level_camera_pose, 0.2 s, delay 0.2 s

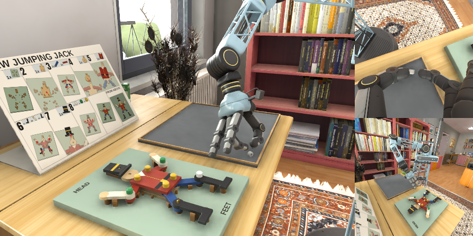R 213 384 760, 25 83 -49, -80 -11 -60, 18, tips 0 -22 158, 30 125 157, 0 20 160, -30 125 157. Base. Camera 421, 0 35 94, 100 1 0
R553596440525583451420489440018t500500500i500500500m500500500r500500500 B500500500

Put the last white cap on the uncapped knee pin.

R554600440525583451420489441019r500501500
